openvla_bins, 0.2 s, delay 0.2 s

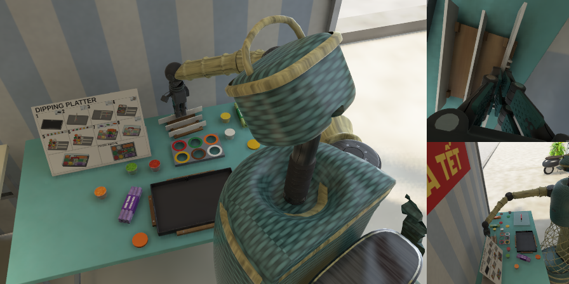R -155 -139 1741, 3 67 74, -40 -67 62, 3. Base. Camera 2039, -3 -67 -74

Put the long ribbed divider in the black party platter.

131 131 88 128 148 150 1 128 128 128
